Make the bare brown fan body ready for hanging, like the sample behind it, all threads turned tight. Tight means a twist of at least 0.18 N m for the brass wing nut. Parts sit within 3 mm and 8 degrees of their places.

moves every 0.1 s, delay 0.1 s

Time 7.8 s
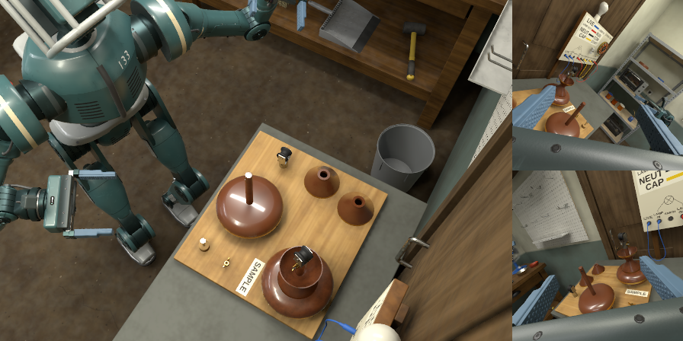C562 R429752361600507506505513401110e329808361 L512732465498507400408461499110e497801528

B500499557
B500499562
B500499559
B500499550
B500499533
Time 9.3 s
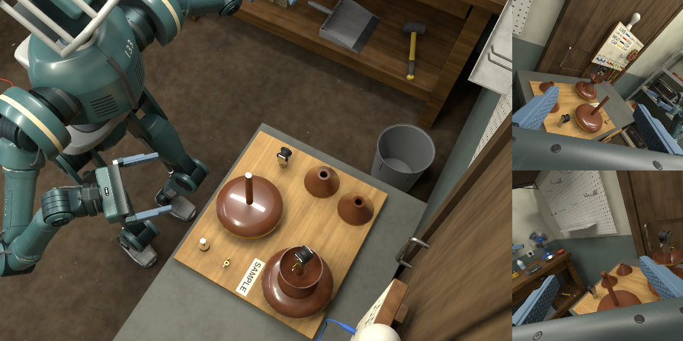C562 R453752373595507531530513405110e356808349 L511741486524517404412463471102e476802553

L515538462513498499496
L515538462513498499500
L515538463513498499495
L515537463513498499500
L515535464512498499495
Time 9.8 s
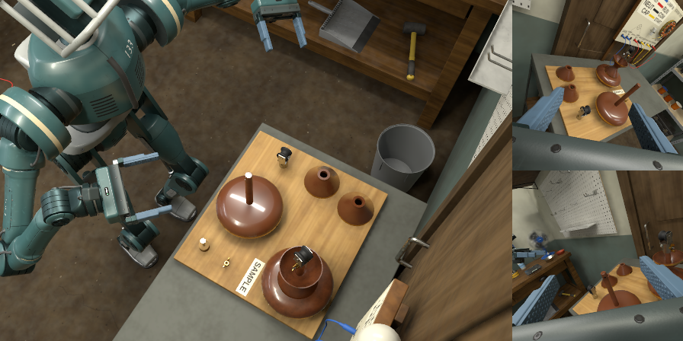C562 R453752373595507531530513405110e356808349 L520761466527538412412472461088e477796556

L513531468510498499500e516457508
L511526474509498499500e515457506
L511523479508498499496e517478492
L513526476509498500500e523512470
L514532468510498500496e527529453
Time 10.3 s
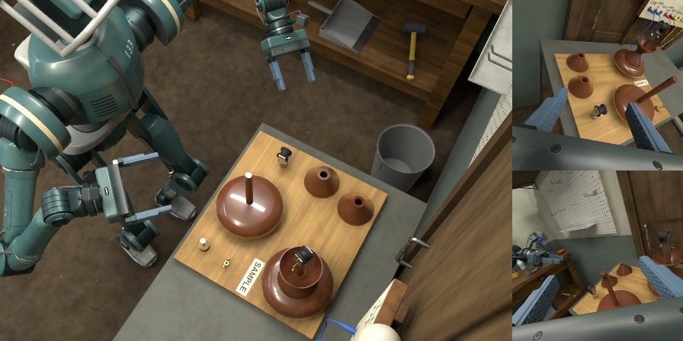C562 R453751373595507531530513405110e356807349 L527777451530554421414480454079e485779558

L515535463512498499500
L514537462513498499495
L514537463513498499500
L515537464513498499496
L515537465512498499500
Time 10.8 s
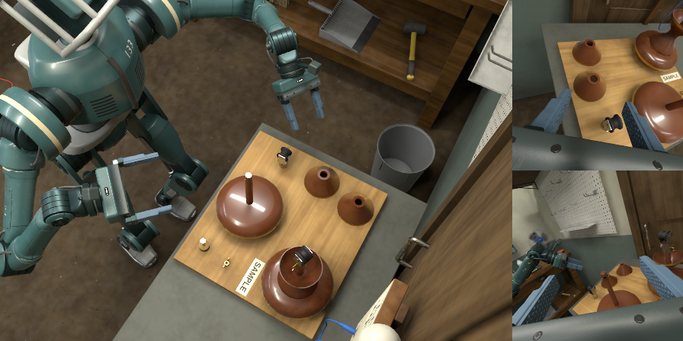C562 R453752373595507531530513405110e356807349 L535795433532569435415491448070e498792533

L515537466511498499500
L513533472507499500500
L511527480504499500500
L507516490
L503506496
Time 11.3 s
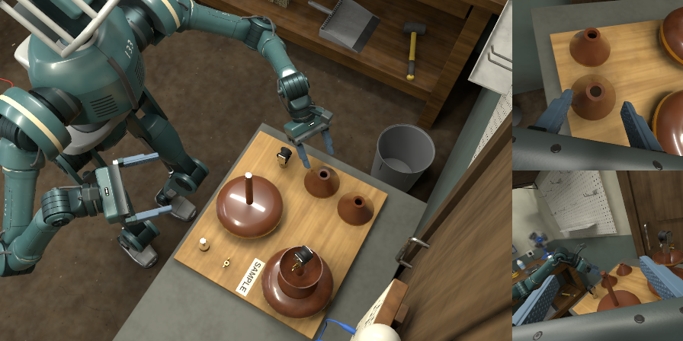C562 R453752373595507531530513405110e356807349 L543813417534579448416500445066e502796512

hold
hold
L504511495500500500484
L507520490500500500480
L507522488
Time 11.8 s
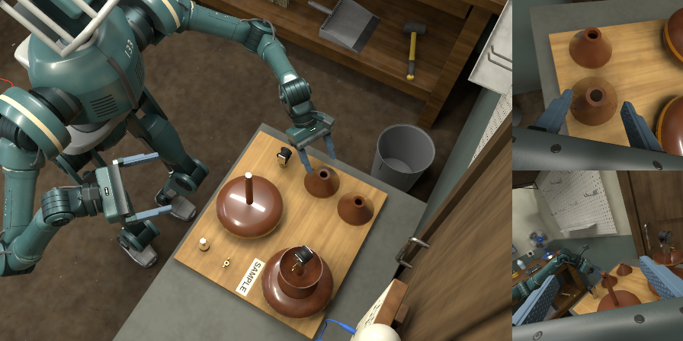C562 R453752373595507531530513405110e356808349 L544815415534579449417500445063e502797511

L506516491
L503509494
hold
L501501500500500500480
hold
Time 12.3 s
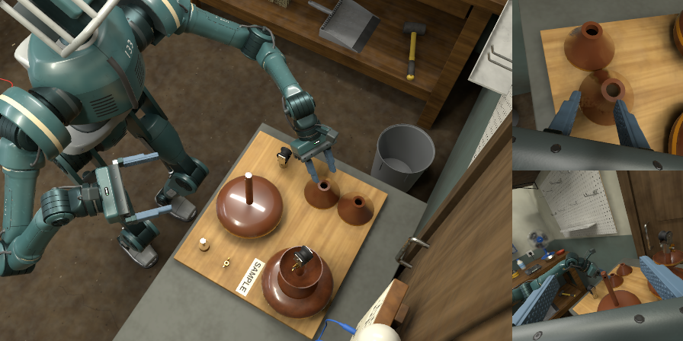C562 R453752373595507531530513405110e356808349 L547823411534579449417500445046e501799507

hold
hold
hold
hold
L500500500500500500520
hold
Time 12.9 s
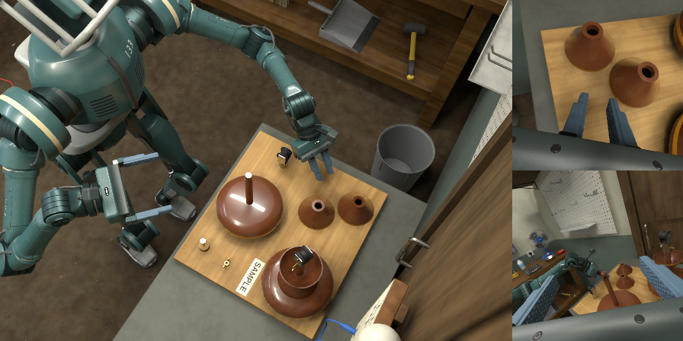C562 R453752373595507531530513405110e356808349 L547823411534579448417500445027e501799507

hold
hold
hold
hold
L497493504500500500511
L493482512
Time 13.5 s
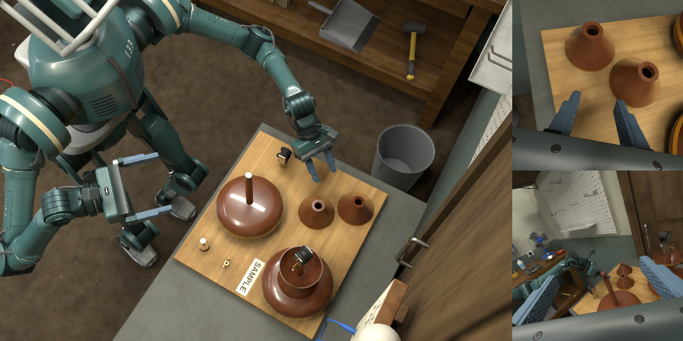C562 R453752373595507531530513405110e356808349 L547823412534579448417500445046e501799507

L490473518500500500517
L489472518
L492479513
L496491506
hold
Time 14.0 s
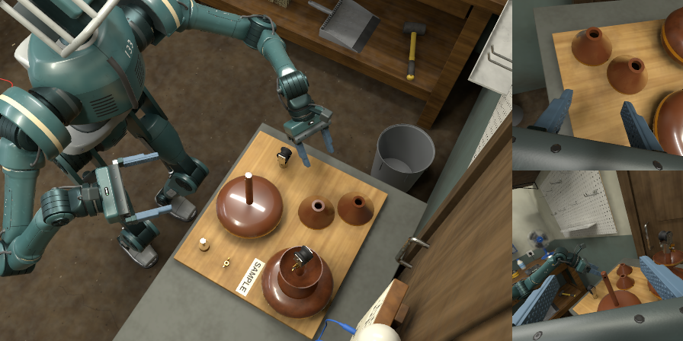C562 R453752373595507531530513405110e356808349 L542811419534579448417500445066e502796514

hold
hold
hold
L498502487
L495503473
L493505461
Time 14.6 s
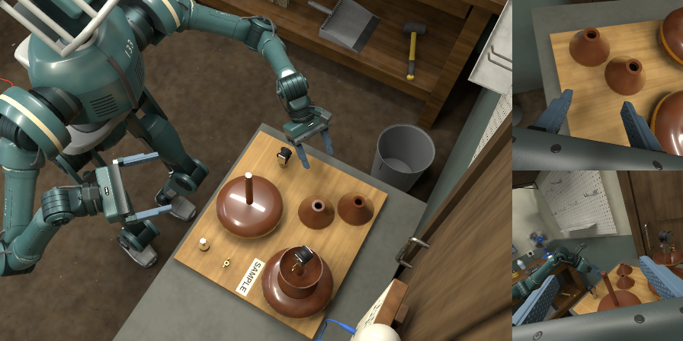C562 R453751373595507531530513405110e356808349 L541811416534579448416500445066e502796512

L493505456500500500497
L493507455
L495510458499500499486
L500515468
L505519479500500500491
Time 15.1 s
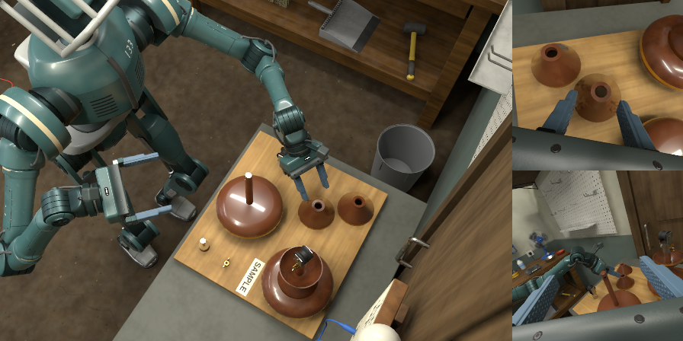C562 R453752373595507531530513405110e356807349 L539816393534579448416500445050e502796492

L507517487
L506513491
L503507496
hold
hold
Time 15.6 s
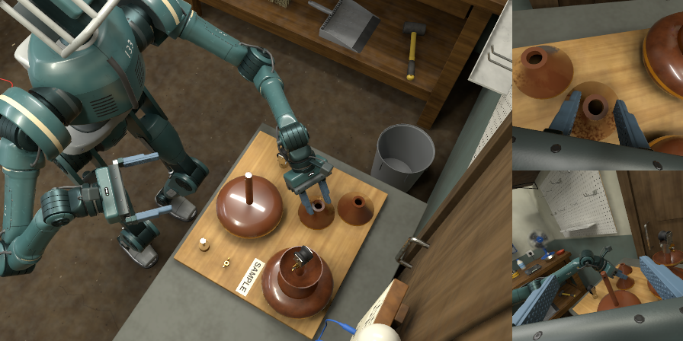C562 R453752373595507531530513405110e356807349 L542822388534579448416500445046e500797486

L500500500500500500480
hold
hold
hold
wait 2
L499485500
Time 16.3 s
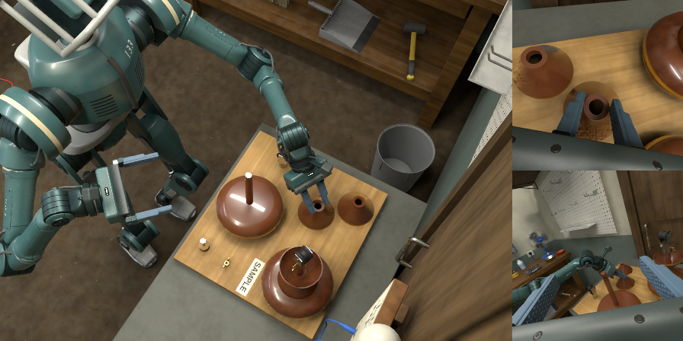C562 R453752373595507531530513405110e356808349 L542822388534579448416500445035e500797486

L497469501
L491455501500502500500
L484450502500504500500
L481447502500504500500e506483494
L480448502500504500500
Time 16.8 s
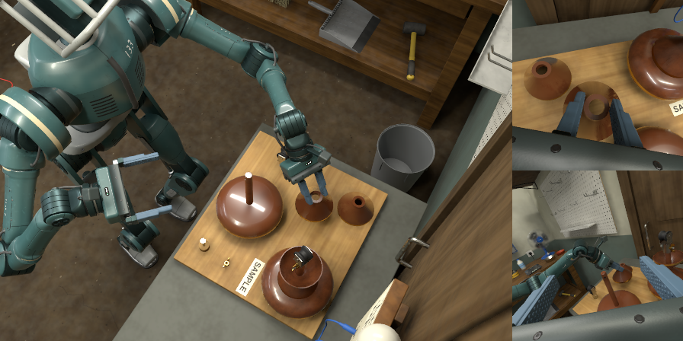C562 R453752373595507531530513405110e356808349 L538806388533578447415500447035e503791485

L478448501500504500500
L478447501500504500500
L476449502500505500500
L473450502500505500500
L469454502500506500500
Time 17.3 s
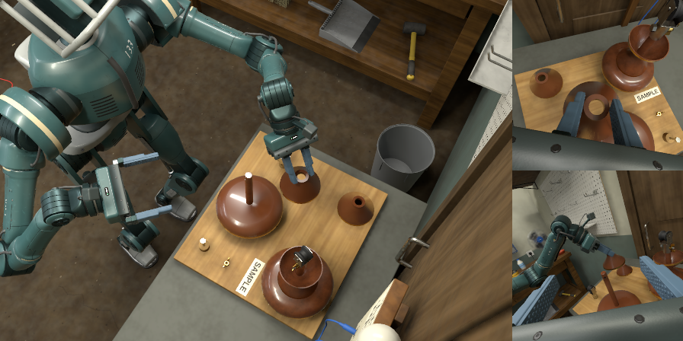C562 R453752373595507531530513405110e356808349 L526778389529578445411500454035e506779480

L463460502500507500500
L455478503500509500500
L450494504499510500500e500497499
L455506503500509500500e500502501
L465510502500507500500e499505500
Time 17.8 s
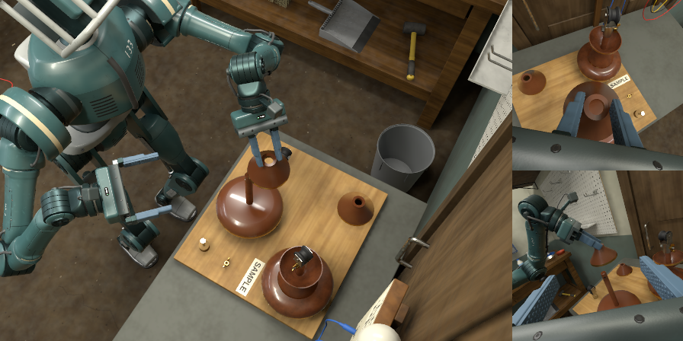C562 R453752373595507531530513405110e356808349 L505762390521578441406501467035e506771476

L480508501
L493503500500502501500
hold
L501500500
L500502500
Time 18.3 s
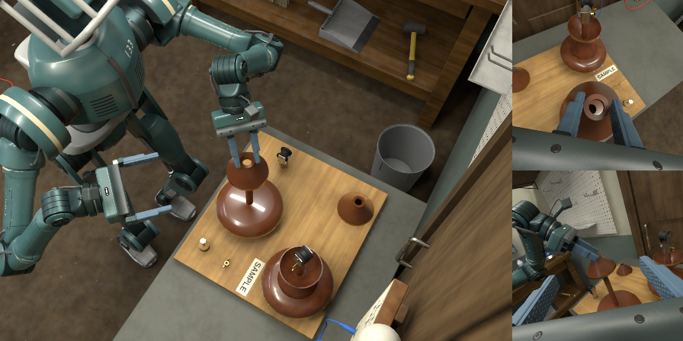C562 R453752373595507531530513405110e356807349 L496765390517578440404500474035e505773476

L501513500
L502525499
L502530499
L501529499
L501524499
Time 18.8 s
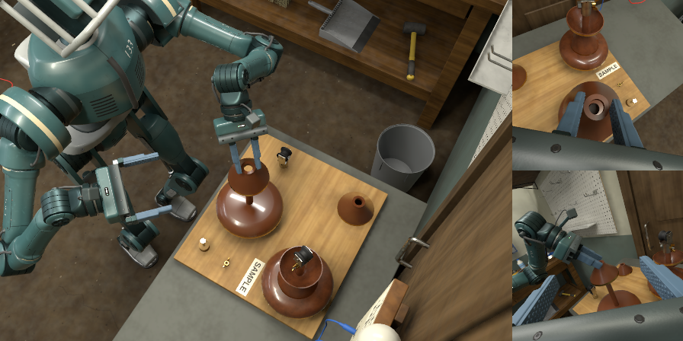C562 R453752373595507531530513405110e356808349 L496774390517578440404500474035e505778479

L501522500
L500528500
L500536500
L500543500
L500546500
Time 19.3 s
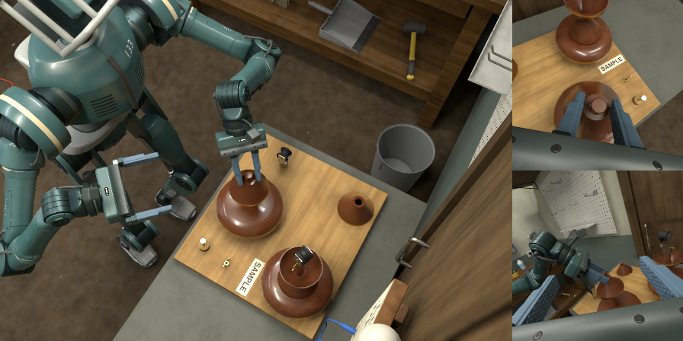C562 R453752373595507531530513405110e356807349 L496789390517578440404500474035e504787484

L500540500
L500533500
L500520500
L500508500500500500511
hold
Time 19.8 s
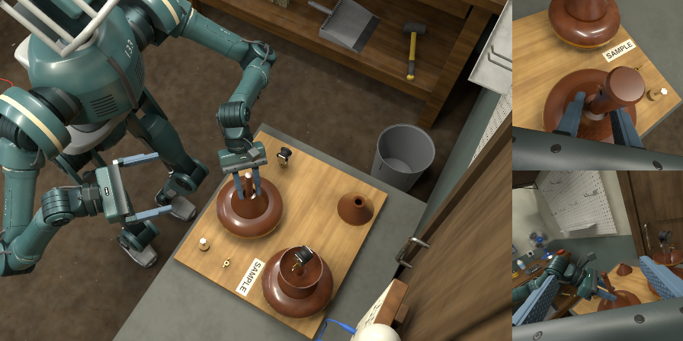C562 R453752373595507531530513405110e356807349 L496807390517578440404500474035e501796490

hold
hold
hold
hold
L498492510500500500504
L497482520500499500508
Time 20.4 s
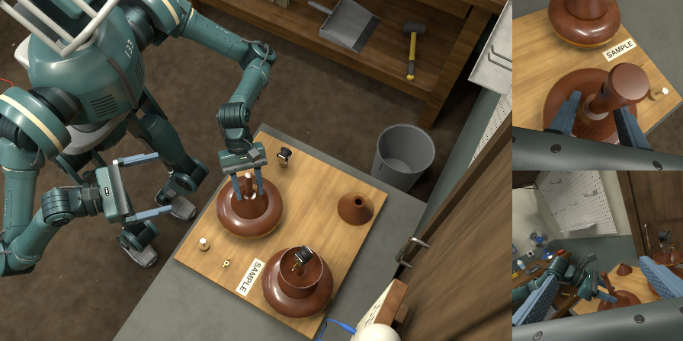C562 R453752373595507531530513405110e356807349 L496808390517578440404500474047e501797490

L502472528500497500500
L510466530501494500500e509486512
L521463527502490501500e509484508
L529464522502488501505
L539474515501487501500
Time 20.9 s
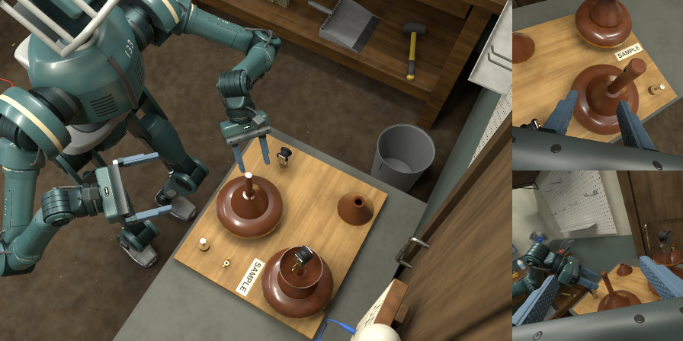C562 R453751373595507531530513405110e356808349 L501791404522579443407500463058e505791496

L547486509501487501500
L550500502501489501500
L550510496501491500504
L549518492501492500500
L547521489501492500500
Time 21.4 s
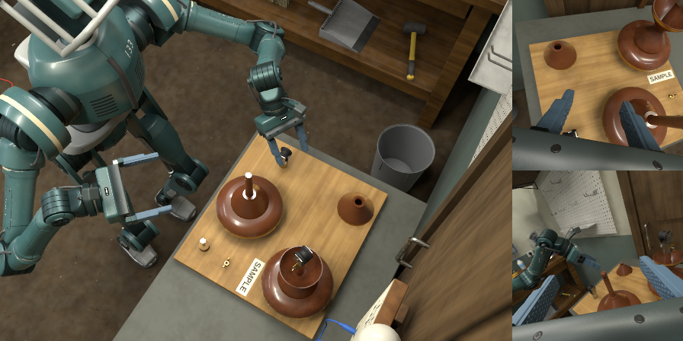C562 R453752373595507531530513405110e356808349 L526789407532580450416499446063e507785498

L545523488501493500500
L545525487500494500500
L543526487500494500500
L543525487501494499503
L542526485501495499500
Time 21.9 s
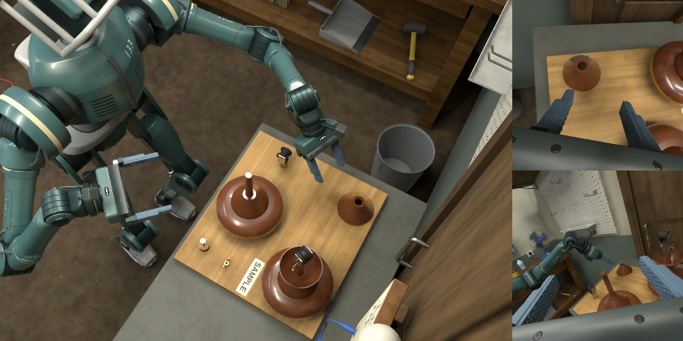C562 R453752373595507531530513405110e356807349 L550801402537582455423499436063e506786493

L538527485500496499500
L528526486500497500500
L516521488
L507512492
hold
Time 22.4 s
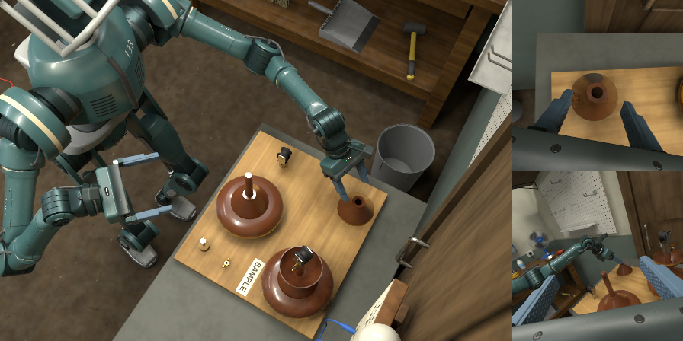C562 R453752373595507531530513405110e356807349 L565814396539582458427499431066e504784482

hold
hold
L502507496500500500490
L505514493500499500483
L506517491
L506515492499500500495
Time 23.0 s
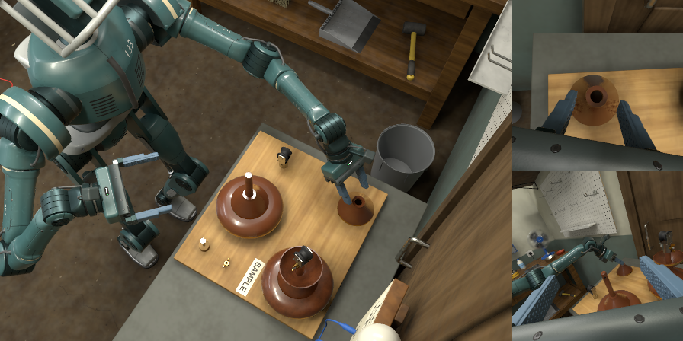C562 R453752373595507531530513405110e356807349 L567817394539582458428500431051e503784479

L506513494
L504510495500500500500
L502505497
hold
hold
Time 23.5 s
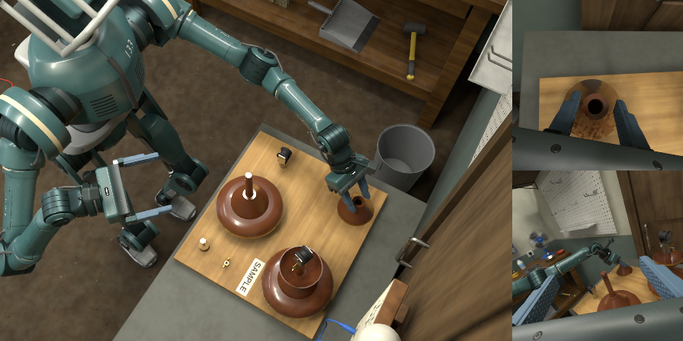C562 R453752373595507531530513405110e356807349 L569823391539582458428499431046e502784474

L501500500500500500480
L500500500
hold
hold
hold
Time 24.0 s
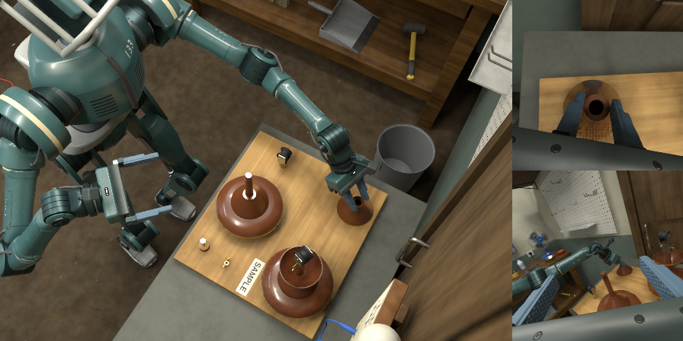C562 R453752373595507531530513405110e356807349 L569823391539582458428499431034e502784474

hold
L499486500498500500500
R502500500501500500500 L496472500496500500500
R509501500506498501500 L489466501491502501500
R518502499511495502500 L481469502485503502500e506516530
R525502498515494502500 L477472503482503503500
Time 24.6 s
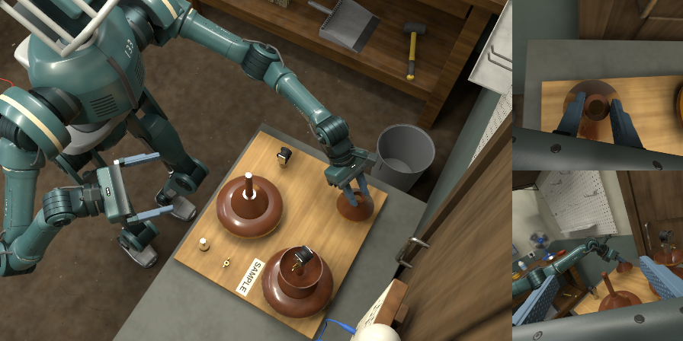C562 R454752373594507532531516406110e357808349 L567813391539579452427495432034e504784478

R527502498516493502500 L477473503481503503500
R527502498517493503500 L476473502481503502500
R526502498516494503500 L477474502482503502500
R526502498516494503500 L477474502482504503500
R527502498516493503500 L477473503481504503500
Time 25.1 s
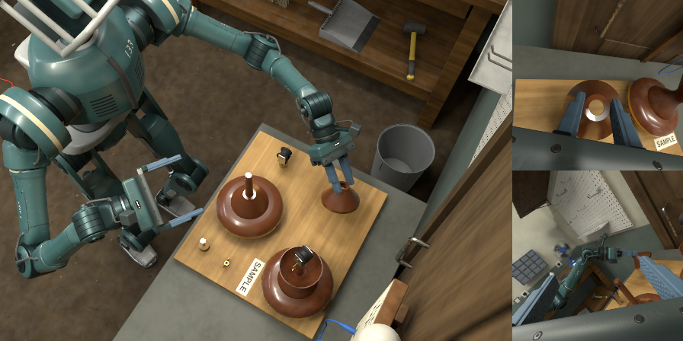C562 R468753373589501545540543419110e371809349 L554799392534560427424472442034e503794494

R526501498516494502500 L477474504481503502500
R526501498516494502500 L477473504481503502500
R526502498516494503500 L477473504482503502500
R527502497516493503500 L477472504482503502500
R526502497517494503500 L477473504482503502500
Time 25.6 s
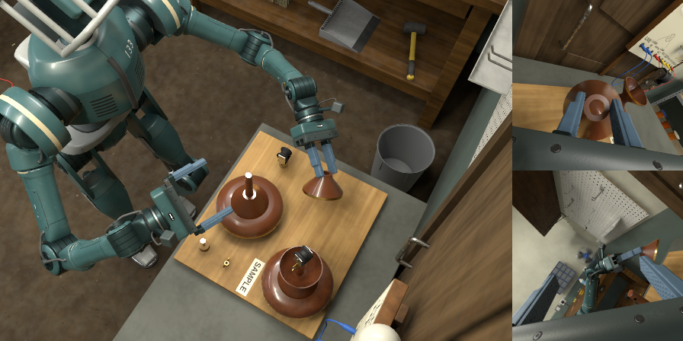C562 R482753372583492555545567441110e384811352 L542785394527532409422452460034e499802504

R526501497517494502500 L477472504481504502500
R526501498516494502500 L477473505481504502500
R527501497516493503500 L477472505481503502500
R527501497516493503500 L476472506481503502500
R526501498516494503500 L476472506482503503500
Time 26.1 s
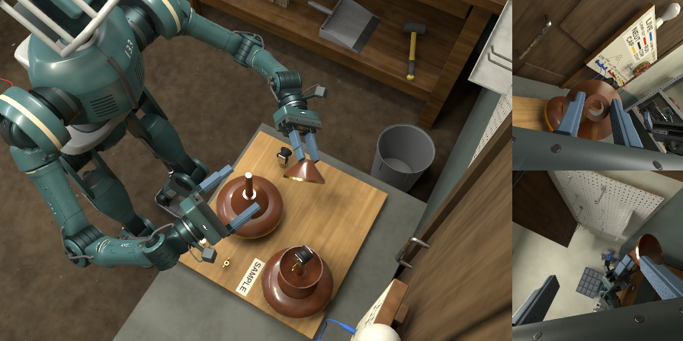C562 R496754372577480561546583470110e398811358 L530770396521500402422440483034e493810509

R527501504516495503500 L477472506482503503500
R526500509514495502500 L478472506482503502500
R520499516509497501500 L478474506482504501500
R511498520e510503512 L480476506484503501500
R504498515 L487485504490502501500
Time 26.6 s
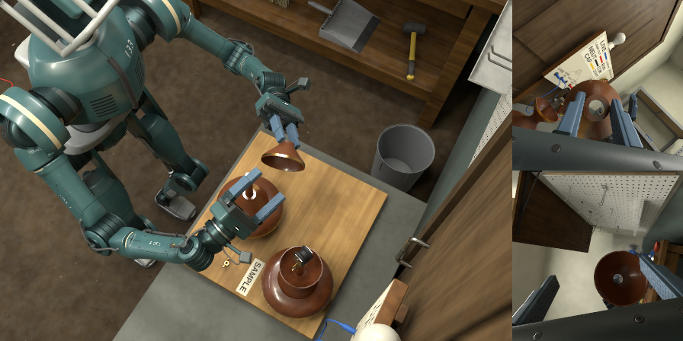C562 R509754375572468561543590496110e409809365 L518756399516469406423436508034e486817507

L495494502
hold
L500500499500500500500
L500500500
R500501502
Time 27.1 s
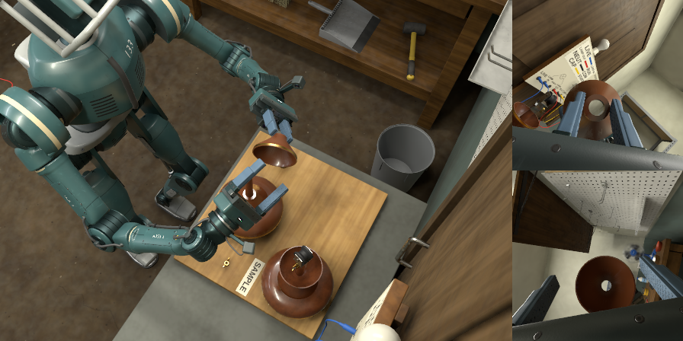C562 R510753379572468561543590496110e410810367 L514752400515461409424437515034e485818507

R502501510
R504501520500500501500
R505501525500501501500
R505500525
R505500522
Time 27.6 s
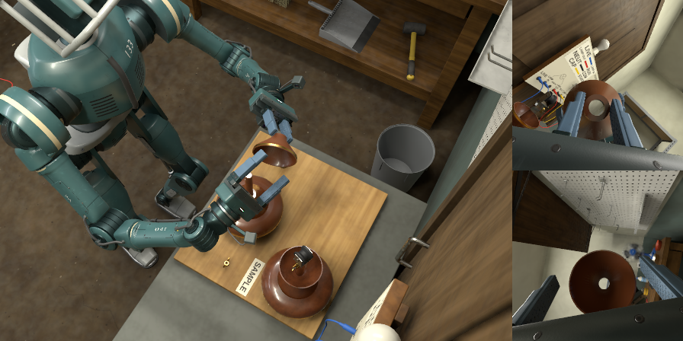C562 R511754386573468561543590496110e410812369 L514752400515461409424437515034e485818507

R505500519
R503499511
hold
R500500500
R500500500500500500481
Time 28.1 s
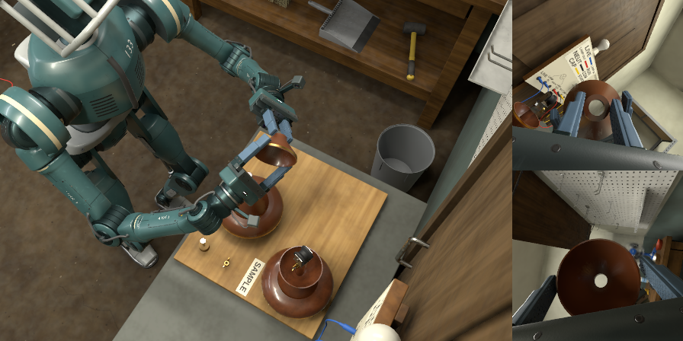C562 R513753394573468560543590496110e411813371 L514752400515461409424437515034e485818507

hold
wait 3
R500500499500500500494
hold
hold
hold
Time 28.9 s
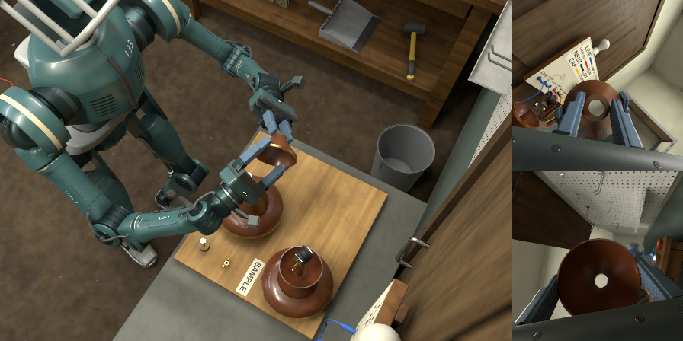C562 R513753394573468560543590496096e411813371 L514752400515461409424437515034e484818507

L500500500500500500512
hold
R500500500
hold
L500501503
L501502515
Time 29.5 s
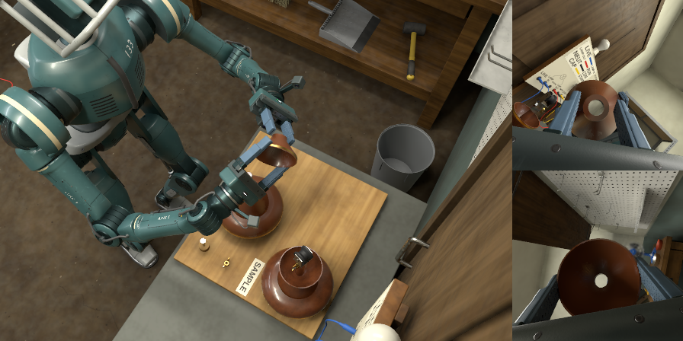C562 R513753394573468560543590496096e411813371 L514752400515461409424437515046e484818507

R500501501498500501500 L503503528501500500504
R498503502493501503500 L503502531508498500500
R496504502487501505500 L501500527515495500505
R495506502484501506500 L500498518518494500500
R495506502483501507500 L501497512518494501500
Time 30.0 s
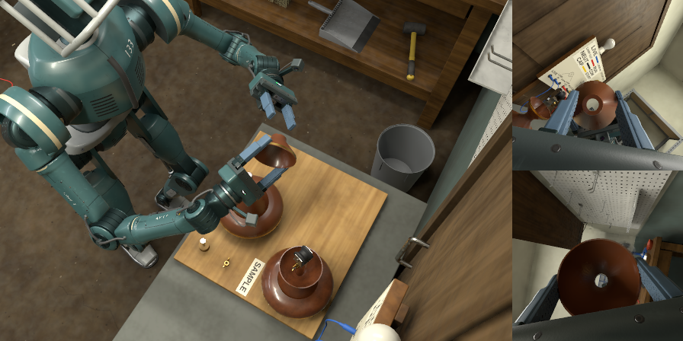C562 R512755394575477562539591486096e410810367 L514753412518471406424436505052e484817517

R495507502483501507500e496484481 L501496509518494501500
R494506501483501507500e497484483 L500497507518494500500
R494507501482501507500 L499499507519494500500
R494507501482502507500 L499502507519494500503
R494507501483502507500 L499507508519494500500
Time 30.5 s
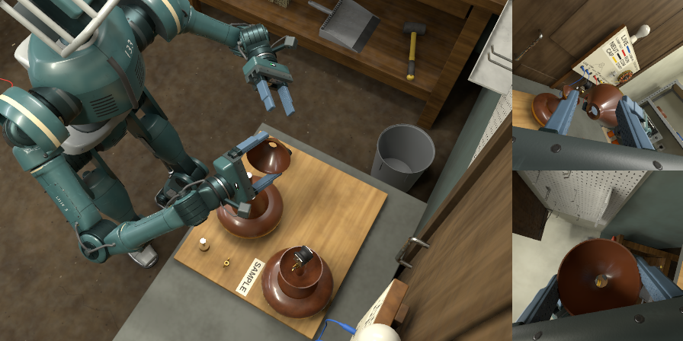C562 R509758395577507563528585456096e408802356 L514751417529504404426437475052e493808517

R494506501483501507500 L499512508519494500500
R494506501483501507500 L498517508519494501500
R494506501483501507500 L498522508518494501500
R494507500483501507500 L499526508518494500500
R494507500483501507500 L499531509519494500500
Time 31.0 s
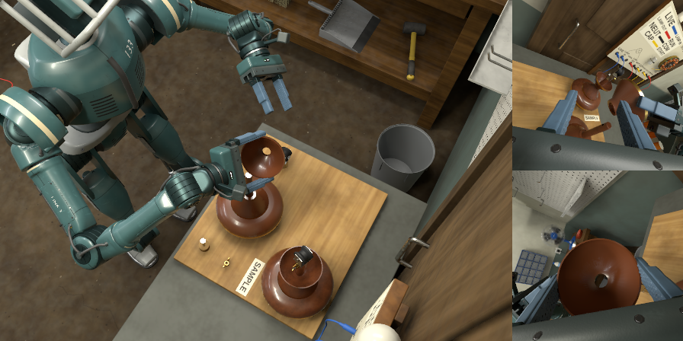C562 R506762395577534554518570431096e408791349 L513759421539535415432449448055e501797516

R494506500483502507500 L498536509519494501503
R494505500482502507500 L498540510519494500500
R493506499483501507500 L498545510519494500500
R493506499483501507500 L498548510519494501500
R493506499483501507500 L497548509518495501500e500499501
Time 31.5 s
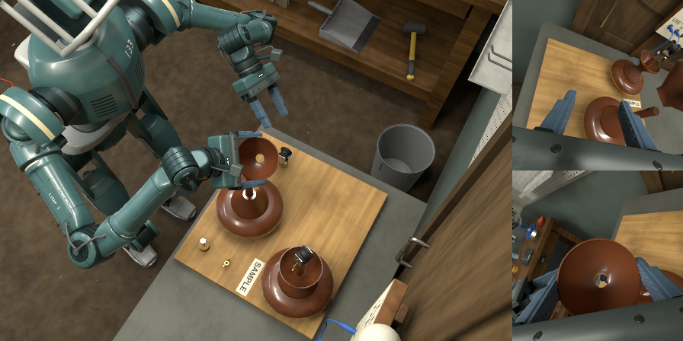C562 R503766395573558537509545411096e411780346 L513778426547562437439470426058e503794516

R493505500482501507500 L498549510519495500500e503494503
R493505499483501507500 L500550510519494500503e506489504
R494505498483502507500 L502550508517494500500e506487500
R494504498484502507500 L506542503511496500500e502494500
R494504499485501506500 L509530498505498501500
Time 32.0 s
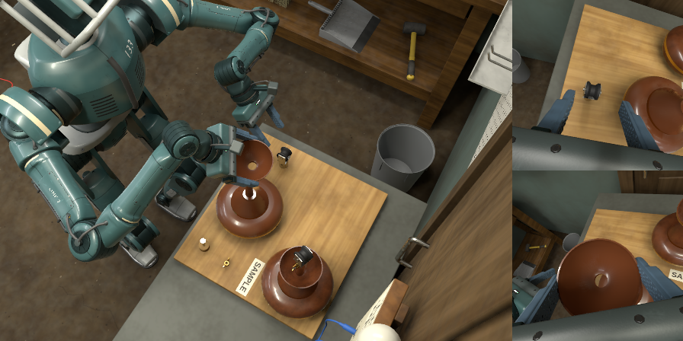C562 R499769394566574513503515401096e415770347 L512805431551579466448496414061e504790516

R496502499490501504500 L506517497502500501500
R498501500 L502506498
hold
hold
R500504499500499499500
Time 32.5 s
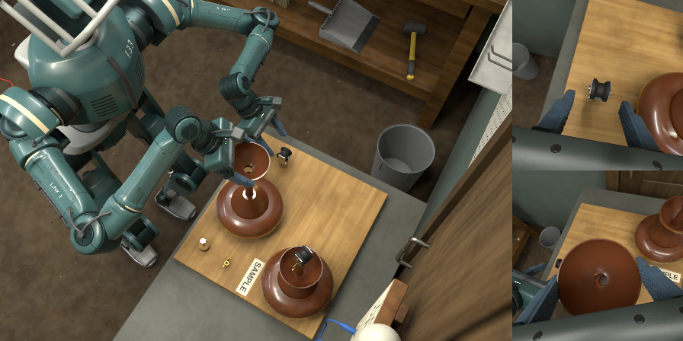C562 R498770393562579501501500400096e417765348 L515813430551581470449500414061e504791516

R500509497499499499500
R500514497499500499500
R500518499
R500526500
R500534500 L501501499500500500492
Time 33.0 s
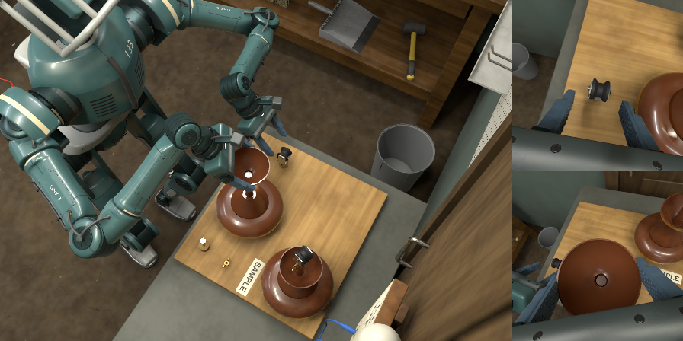C562 R498775392563578500501499400096e415769347 L515813430551581470449500414061e504791516

R500541500 L504508496
R500543499 L508516493500499500485
R500538499 L511520492
R500530500 L511520492500500500497
R500518500 L509516494
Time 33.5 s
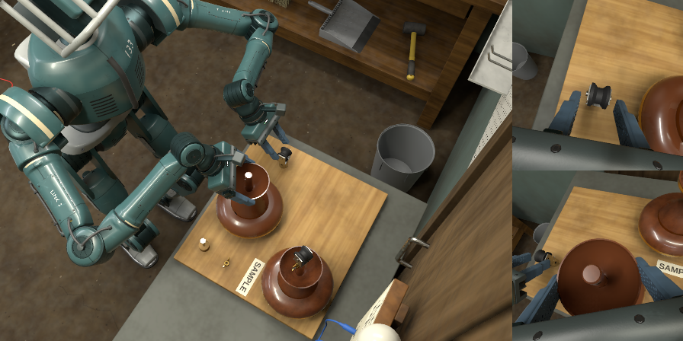C562 R498795392563578501501500400096e410780346 L518818428551581471450500413046e503793515

R500508500 L507512496
L504507498
L501502499
hold
R500502500500500501514 L500499500500500500479
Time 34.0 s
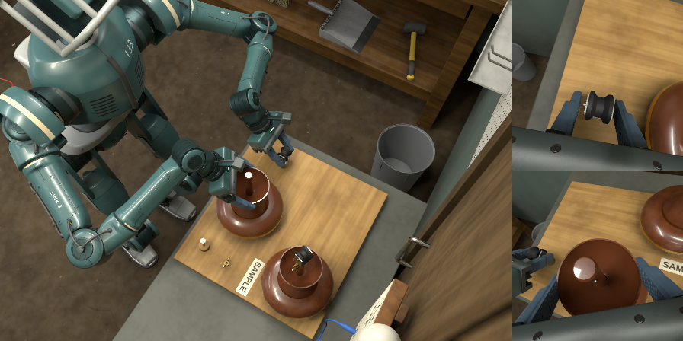C562 R498800392563577501501500400096e409782346 L521824426551581471450500413043e502795515

L500500500
R500500500500500500500
hold
hold
hold
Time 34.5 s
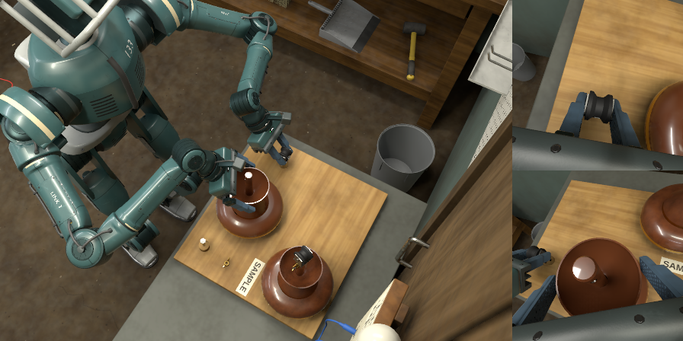C562 R498800392563578501501500400110e409782346 L521824426551581471450500413031e502795515

R489492501 L500486500
R478483500 L499470499500501500500
R466480498501502503500 L496456493499503500500
R461485494502505506487 L492450488500506500500
R464498490503508510500 L490448485500508500500
